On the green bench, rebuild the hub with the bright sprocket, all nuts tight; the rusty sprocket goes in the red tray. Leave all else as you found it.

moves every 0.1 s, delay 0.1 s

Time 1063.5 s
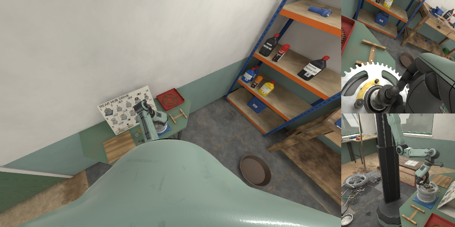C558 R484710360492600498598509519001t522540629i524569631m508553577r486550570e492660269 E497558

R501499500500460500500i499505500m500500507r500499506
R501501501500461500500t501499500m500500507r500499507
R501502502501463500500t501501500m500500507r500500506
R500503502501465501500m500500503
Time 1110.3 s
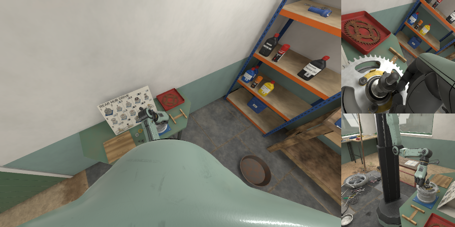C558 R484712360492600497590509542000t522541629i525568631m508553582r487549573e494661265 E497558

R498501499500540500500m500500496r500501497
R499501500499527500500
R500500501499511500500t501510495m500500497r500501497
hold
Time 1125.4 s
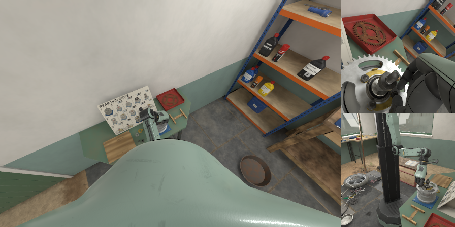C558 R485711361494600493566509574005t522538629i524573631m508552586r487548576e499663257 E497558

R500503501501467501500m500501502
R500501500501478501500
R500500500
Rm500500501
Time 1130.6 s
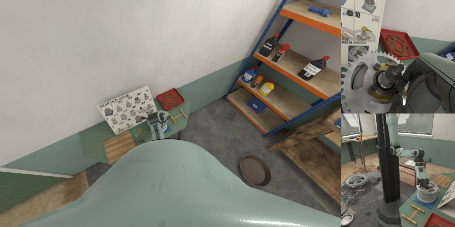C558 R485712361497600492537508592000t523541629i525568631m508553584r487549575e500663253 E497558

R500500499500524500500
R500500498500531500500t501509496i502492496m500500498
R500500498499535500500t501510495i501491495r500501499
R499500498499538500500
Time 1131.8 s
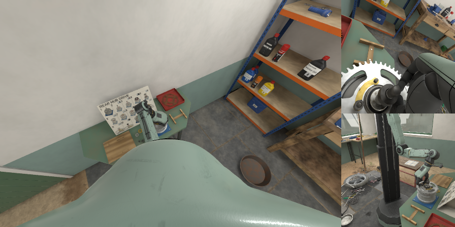C558 R484712360491600500600509504000t521541629i524567631m509553579r487550570e490658275 E497558

R500499501t501504498i501496498m500499500r500499500
R501498502500498500500t499500500i499500500m500499501r501499501
R501497502500483500500t500499500i500501500
R502496502500467500500t500499500i499502500
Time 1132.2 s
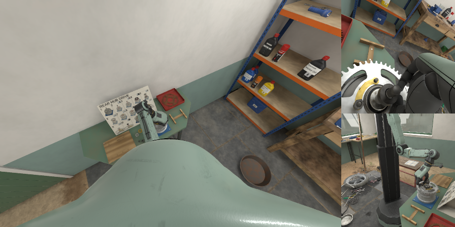C558 R484712360492600499599509509001t521540630i525567631m509553579r487550570e491659272 E497558

R501498500500460500500t500498500i499502500
R501500500501460500500t500497500i499505500m500500505r500499504
R501501501501461501500t501499499m500500507r500499506
R500502502501463501500m499500507r500499506
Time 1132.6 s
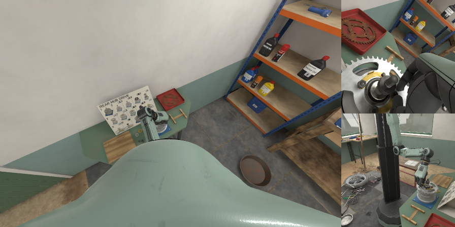C558 R485711360494600494578509562005t521538630i524572631m509552582r487549573e497663260 E497558

R500503502501465500500t501501499m499500505r500499505
R500503501501466500500
R500502500501475500500m500500502
hold
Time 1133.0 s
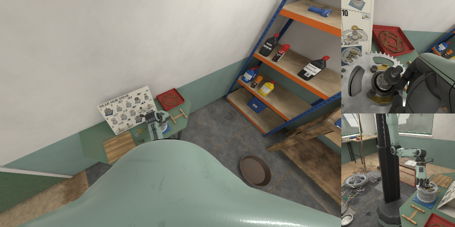C558 R485712361497600492537509592005t522539628i524574631m508552588r487548579e501664253 E497558

hold
Rr499500501
hold
R500500500500499500500
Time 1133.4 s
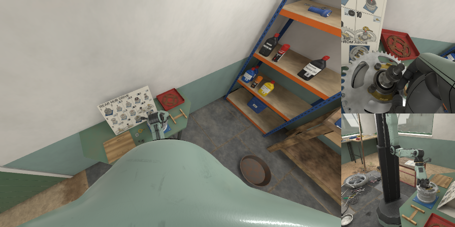C558 R485712361498600492533508594005t522539628i524574631m508552589r487548579e501664252 E497558

Rt500502500i500497499
Rt500505500i501494499
hold
Rt500499500i501495500
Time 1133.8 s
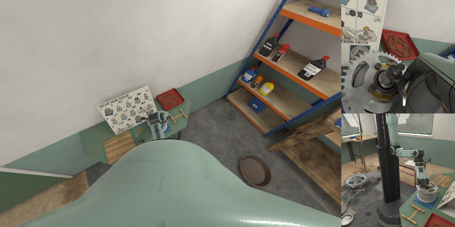C558 R485712361498600492532508594001t522541629i524570630m508552589r486548580e501664252 E497558

Ri500498501
Rt501505497i501495497m500500499r500500498
R500500500t502511495i502491494m500500496r501500496
hold
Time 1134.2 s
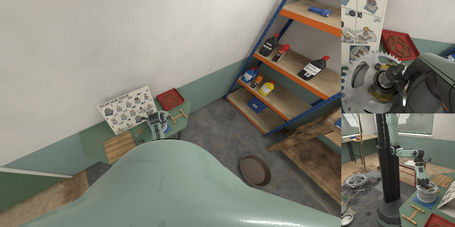C558 R485712361498600492532508594000t522540628i525567631m508552588r486548579e501664252 E497558

Rt501512495i501490494m500500496r500500496
R499500500500501500500t501513495i501489494m500500496r500500497
R499500500500502500500t501514494i502488494m500500496r500500497
Rt502514493i503488493m500500496r500501497
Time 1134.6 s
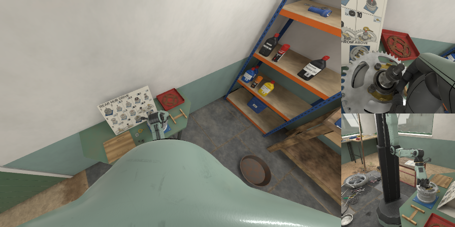C558 R485712361498600492533508594000t522541629i524568631m508552583r487548574e501664252 E497558

R500500500500503500500
R500500500500508500500t502515492i502486491m500501497r500501497
R499500500500514500500
R500500499499524500500
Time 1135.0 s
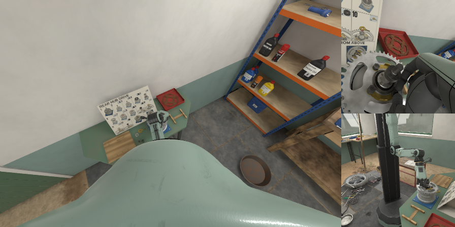C558 R485712361497600493542508591000t521541629i524568631m508553578r487549570e500663254 E497558

R500501498499532500500t503517491i503485491m500501498r500501498
R500501498500536500500
R500501499500539500500
R499501500500530500500t504518490r500501499
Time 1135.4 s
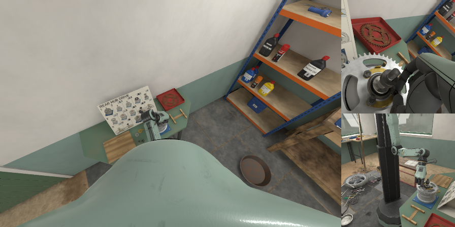C558 R485712360493600495579509560001t520541630i528568631m508554576r487550568e496662263 E497558

R500501501499513499500
R501501501499503500500
Rt508518490
Rt508517490
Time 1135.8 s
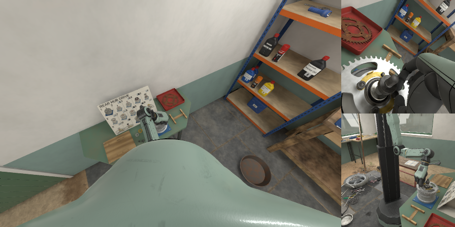C558 R485712360492600497590508544001t517541629i529568631m508554576r487551567e495661265 E497558

R501500501t504508496i499492495
R500499501t499500500i500500501
R500498501t500499500i500501500
R500497501
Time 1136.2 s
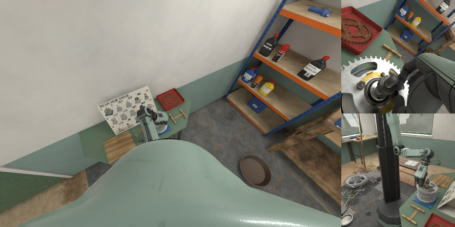C558 R485712360492600496590509544001t517541630i529568632m508554576r487551567e495661265 E497558

R500498500500499500500t500499500i500502500
Rt502497500i498505500m500499505r500498505
R500502499t503498499i497505499m500498509r500499506
R500504500500499500500t504499499m500498509r500499506
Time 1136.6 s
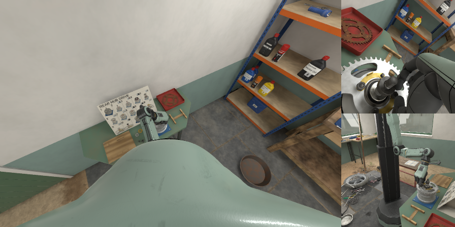C558 R484711360492600496589509544005t518539630i527571631m508553579r487550570e495661265 E497558

Ri498501500m500500507r500499507
R500501500t502501500i498500500m500501504
Rm500501503r500499504
Rm500500502
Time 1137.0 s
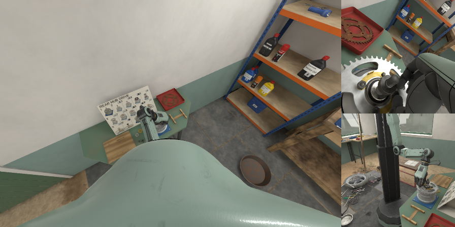C558 R484712360492600496589509545005t522539629i524574631m508553588r487549578e495661265 E497558

Rr500500501
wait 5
R500499501
hold
R500499500
R500498500
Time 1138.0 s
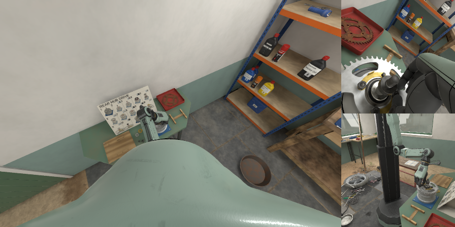C558 R484712360492600496589509545005t522539629i524573631m508552589r487549579e495661265 E497558

R500495500
R500492500
R500489498500499500500
R499488495500497500500
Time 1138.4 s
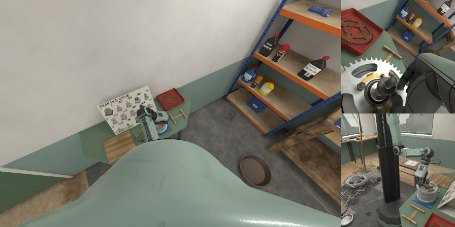C558 R484709360492600496589508545005t522539629i524573631m508552589r487549579e495661265 E497558

R497489490500493500500
R494490483500489499500
R490492477500484499500
R486495473500480500500
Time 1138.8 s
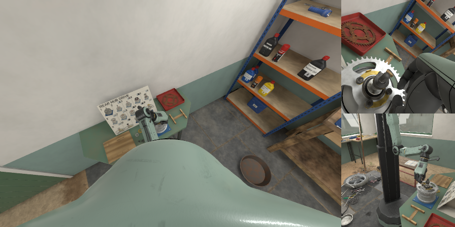C558 R482704354494600496582508557005t522539629i524573631m508552589r487549579e497663256 E497558

R482498473501477500500
R477500475501476499500
R473503478501475499500
R471506482501475500500
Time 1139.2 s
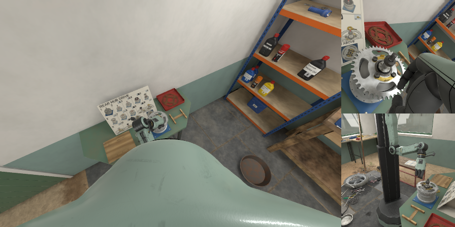C558 R473704343497600495557505582005t522539629i524573631m508552589r487549579e503664244 E497558

R470509486501475500500
R469512489501474500500
R470517490501475500500
R472521492501475501500
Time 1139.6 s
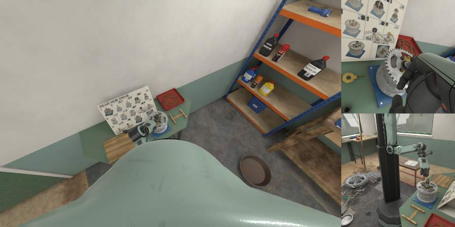C558 R460708337500600496521503598005t522539629i524573631m508552589r487549579e507664238 E497558

R474525493501475501500
R476526495501475501500
R478529497501475502500
R480530499501475502500
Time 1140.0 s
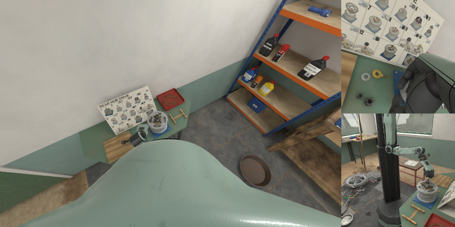C558 R449719334502600498483502598005t522539629i524573631m508552589r487549579e508664236 E497558

R482529500501477501500
R483527501501479501500
R486525501501482502500
R489522502500486502500
